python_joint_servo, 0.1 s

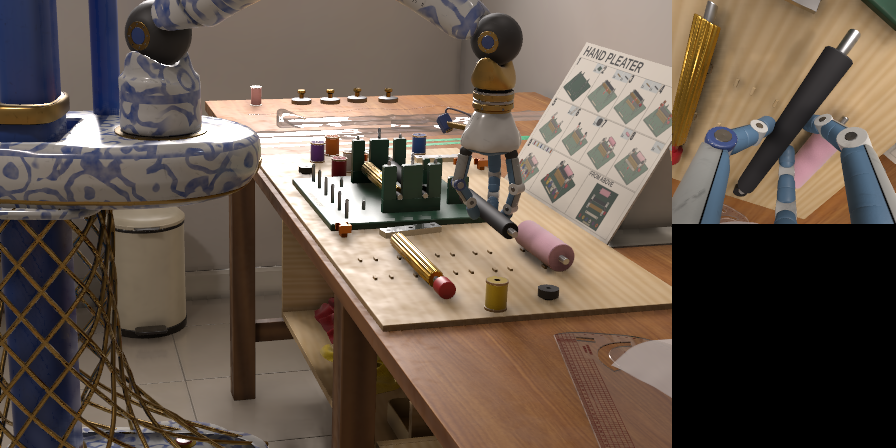R joints 32 57 3 61 -2 63 -42, 585 -302 881, 1 1 -100, 97 23 1, 33, tips 0 -19 149, 22 17 150, -21 16 150. Torso joints 535. Base. Camera 325 -1908 1338, 2 96 -29, 100 -2 2
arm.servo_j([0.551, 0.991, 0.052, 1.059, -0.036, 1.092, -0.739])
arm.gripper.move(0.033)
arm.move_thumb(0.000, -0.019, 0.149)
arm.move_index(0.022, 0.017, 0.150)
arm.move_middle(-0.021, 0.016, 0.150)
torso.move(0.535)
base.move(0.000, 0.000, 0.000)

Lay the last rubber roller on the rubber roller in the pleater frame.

arm.servo_j([0.505, 0.839, 0.058, 1.261, -0.029, 1.059, -0.684])
arm.gripper.move(0.018)
arm.move_thumb(0.000, -0.004, 0.142)
arm.move_index(0.016, 0.008, 0.147)
arm.move_middle(-0.014, 0.007, 0.147)
